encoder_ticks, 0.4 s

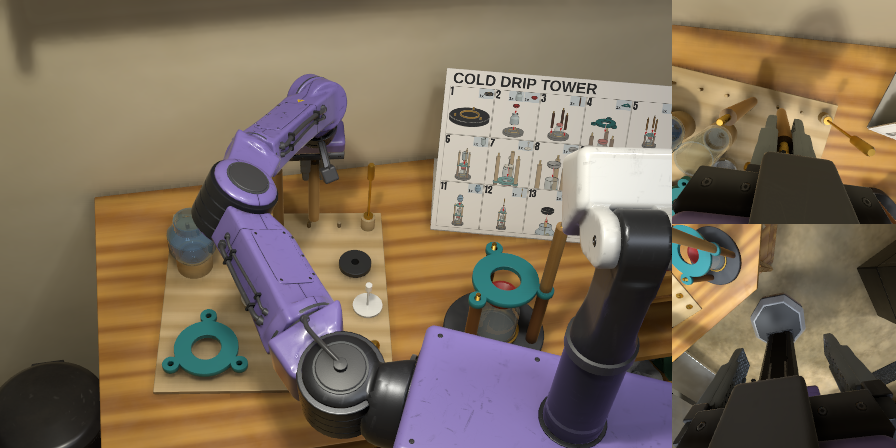R joints 146 42 68 122 101 104 -142, 342 -108 409, 0 0 -100, 0 -100 0, 94. L joints 102 49 56 62 -60 -69 51, 650 457 159, 24 9 -97, 36 -93 0, 19. Torso joints 813. Base. Camera -529 100 1377, 65 17 -74, 28 -96 2
3713,2520,2826,3432,3199,3234,430,94,3204,2607,2686,2748,1368,1259,2623,19,813,0,0,2048

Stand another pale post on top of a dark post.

3713,2520,2826,3432,3199,3235,430,94,3355,2565,2614,2947,1360,1162,3048,9,813,0,0,2048
